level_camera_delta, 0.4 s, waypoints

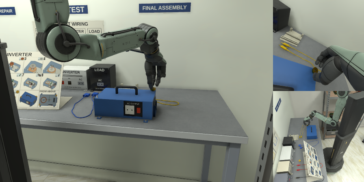R 77 258 928, 0 100 0, 45 0 89, 30, tips 19 31 148, 31 81 149, 8 80 150, -13 48 79. Base. Camera 381, 0 30 95, 100 0 0

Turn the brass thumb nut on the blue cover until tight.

R500515500500500500501t500500500i500500500m500501500r500501500 B500500500
